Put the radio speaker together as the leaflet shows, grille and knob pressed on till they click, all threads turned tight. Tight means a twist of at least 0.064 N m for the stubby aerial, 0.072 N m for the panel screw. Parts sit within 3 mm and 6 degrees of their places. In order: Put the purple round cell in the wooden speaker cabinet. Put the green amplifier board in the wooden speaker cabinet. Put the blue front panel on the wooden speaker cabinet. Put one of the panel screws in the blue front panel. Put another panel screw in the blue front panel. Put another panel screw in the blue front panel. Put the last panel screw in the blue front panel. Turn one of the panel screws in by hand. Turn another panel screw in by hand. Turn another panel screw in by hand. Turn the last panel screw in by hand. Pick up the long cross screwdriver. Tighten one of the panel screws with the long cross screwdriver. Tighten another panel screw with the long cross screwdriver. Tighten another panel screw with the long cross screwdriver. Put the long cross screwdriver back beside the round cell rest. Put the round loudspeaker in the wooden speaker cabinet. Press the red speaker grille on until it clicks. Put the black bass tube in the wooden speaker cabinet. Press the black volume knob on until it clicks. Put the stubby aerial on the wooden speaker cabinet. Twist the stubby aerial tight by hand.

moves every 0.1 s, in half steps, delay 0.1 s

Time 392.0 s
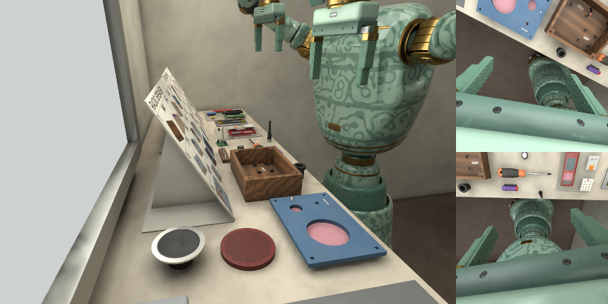C521 R532501482500600499459500591110e523456553 L552516386501600500459500591110e619481366

hold
R503492501 L503492501e505488502
R503478503e505482502 L503478501e509464507
R505462502e510466502 L503460503e511442511
R503450503499500503500e514456503 L503448503499500503500e512432512
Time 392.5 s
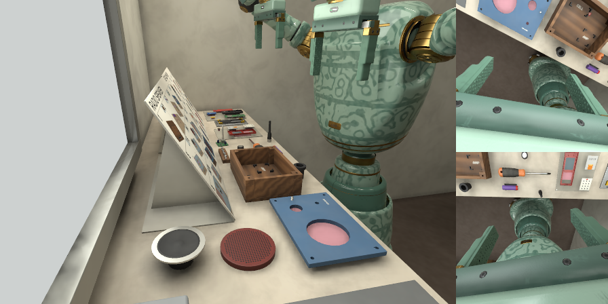C521 R532498482500600499459500591110e523454554 L552513386501600500459500591110e620477367

R503446501e516452502 L503444501e508434514
R500452500500500500500e513456501 L500452500500500500500e505442513
R497460499e511460500 L498460501e503446512
R497468499e508464499 L498468501e502452510
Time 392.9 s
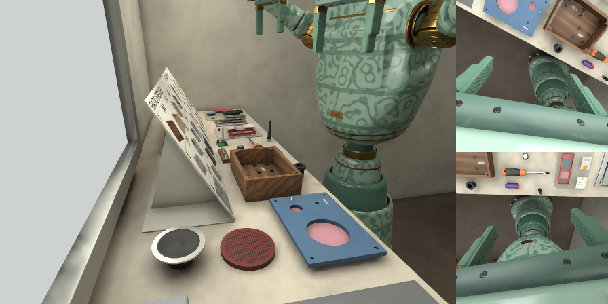C521 R532487482499600499459500591110e526444554 L553502386500600500459500591110e622463370

R499478498e504470500 L499478498e503460507
hold
R500500500
hold
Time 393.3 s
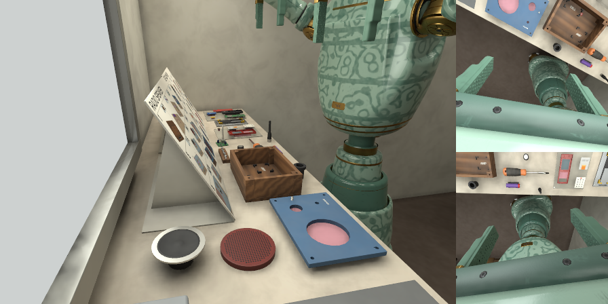C521 R532484482499600499459500591110e527438554 L553498386500600500459500591110e622455371

L500496500500500500500
hold
R503498501499500498500
R504500498
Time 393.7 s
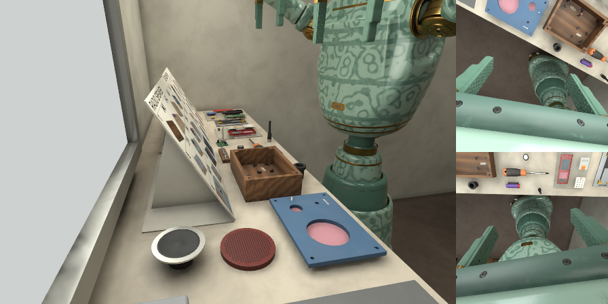C521 R532483482499600499459500591110e527438554 L553498386501600500459500591110e622455371

R507502495498502494500
R513506490496506491500e498502501
R518508486492508486500e498502501 L501498502
R526508479490510480500e494508502
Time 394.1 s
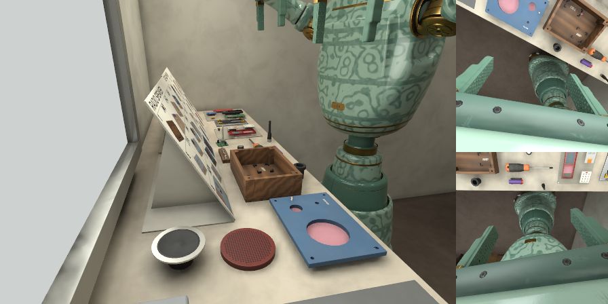C521 R534485480505600497462505592110e527439554 L552498386501600500459500591110e622455371

R531510474487514475500e492514501
R536508468486520471500e493514503
R541504463484524466500e491518504
R545498458483528459500e489520505
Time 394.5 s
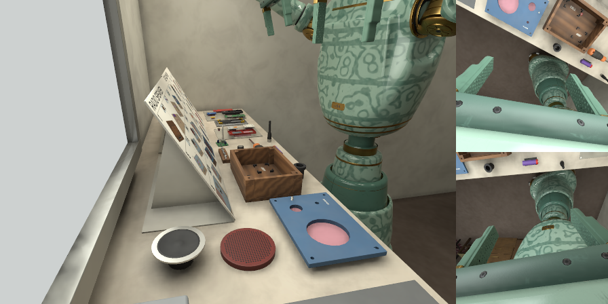C521 R542487473526595483479523595110e525442554 L552498386501600500459500591110e622455371

R547492450483534453500e488522503
R546482444484540446500e488524503
R542472439487546438500e486528504
R532462435489554431500e485532506
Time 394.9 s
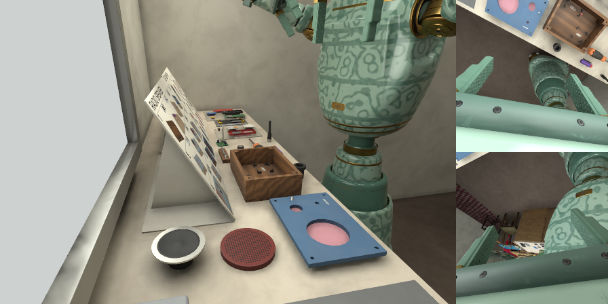C521 R550484462549580464512534593110e523446554 L552498386501600500459500591110e622455371

R519454431492560423500e487530505
R501448428496564417500e487532505
R477446427502568410500e488532507
R449450430506570404500e488536507
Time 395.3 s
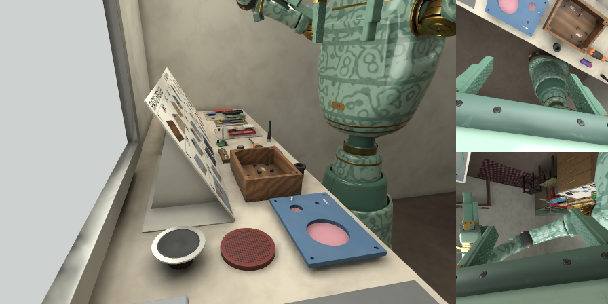C521 R551473445562539431572508569110e520453555 L552498386500600500459500591110e622455371

R423460434513572400500e488538507
R398478441517574394500e489538509 Le498498501
R379502453520576392500
R366534469523576389500
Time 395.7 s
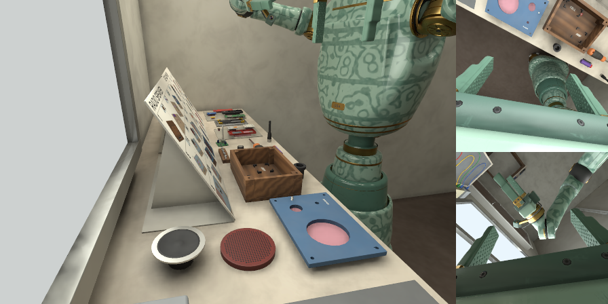C521 R534468433539511409580448528110e518458556 L552498386501600500459500591110e622455371

R358564485525578388500
R362596505530578388500
R376622525530576390500e495534509
R394642546532578394500e495538509
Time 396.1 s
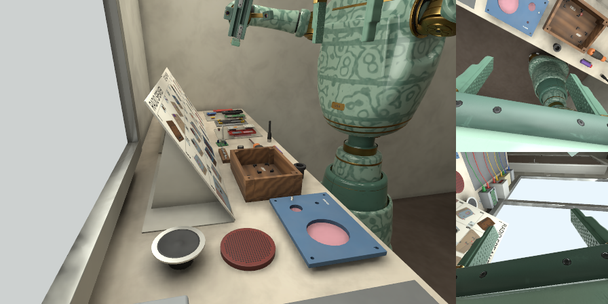C521 R504484432492516402515403483110e517466557 L552498386501600500459500591110e622455371

R411656567536578399500e496538510
R425656585536580403500e498534510
R439642599533582413500e499528507
R451624607531580424500e499524509
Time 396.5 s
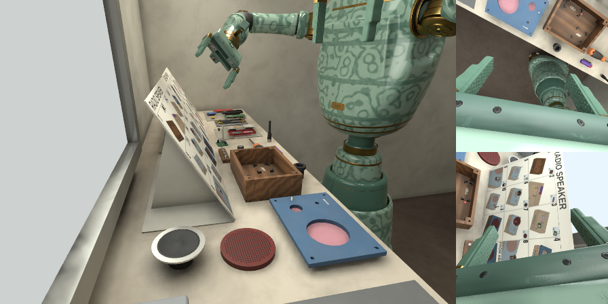C521 R484520450464559428426435483110e516476560 L552498386500600500459500591110e622455371

R462608613531578433500e499522509
R477592611531574439500e500520506
R492576607530566447500e500518506
R506564599528560454500e501516508
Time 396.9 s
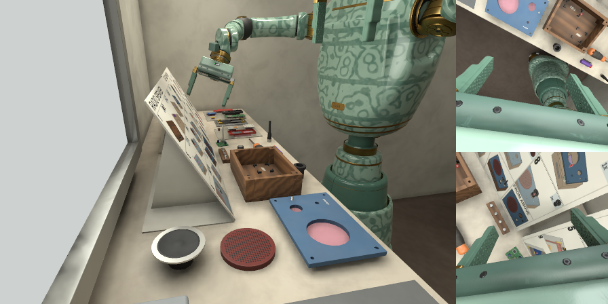C521 R479541474469587462405475521110e516480563 L552498386500600500459500591110e622455371

R514552592526554459500e500516506
R518540581526548463500e501512502
R520530570524540469500e502512504
R520524559520532475500e501510502
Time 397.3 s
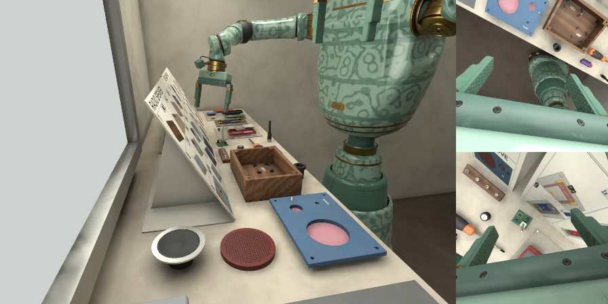C521 R483551491486598487415495552110e516484565 L552498386500600500459500591110e622455371

R518518549518526480500e502508504
R516512539515520483500e501506502
R513506527510516487500e501506502
R508502518508510492500
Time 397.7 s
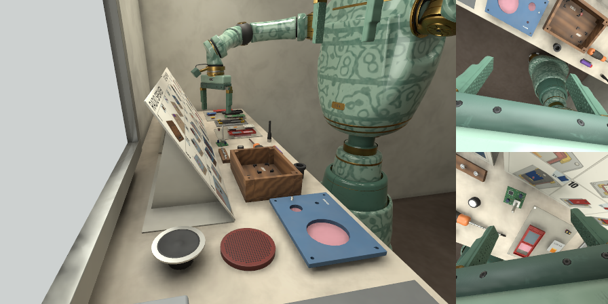C521 R486554499498600498423500564110e517485565 L552498386501600500459500591110e622455371

R504500509
hold
R500500500500500500500
hold
hold
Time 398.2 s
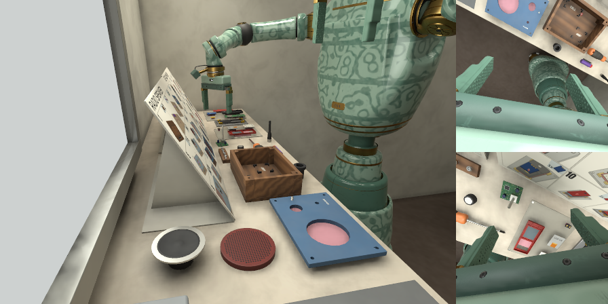C521 R487554501500600500425500566110e517485565 L552498386501600500459500591110e622455371

R503498501 L501500502
L493504509497498499500
L481514523492496497500
L467526542488494496500
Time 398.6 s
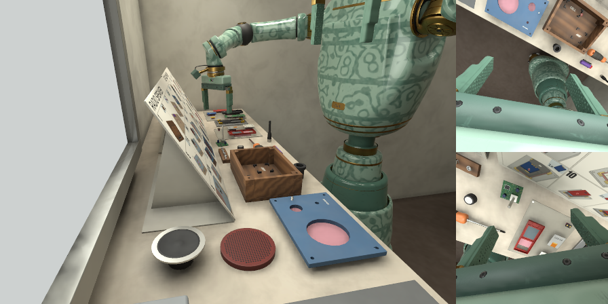C521 R487554501500600500425500566110e517485566 L550500388502600498458503591110e619454372

L454538560482492499500
L446550579479490502500e418506536
L442560600478490505500
L444572621478492509500
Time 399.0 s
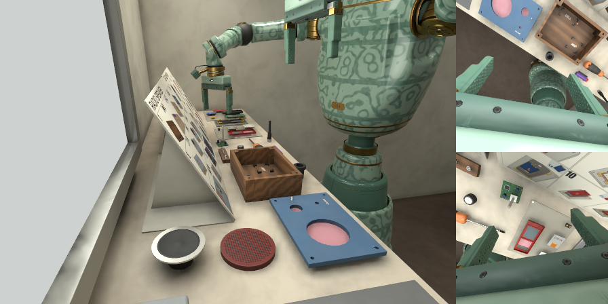C521 R487554501500600500425500566110e517485566 L539510405502599483451516586110e603454381

L450580640480496515500e399516574
L461586657486498519500e402528582
L477588670491502521500e410534591
L495588675498504522500e419536598
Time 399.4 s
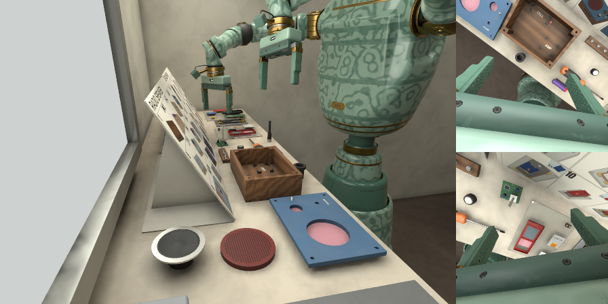C521 R487554501500600500425500566110e517485566 L531526433493596472448521583110e586457394

L512584675507506521500e432542597
L526572667512508519500e446544594
L538562649513508516500
L541548626515506511500
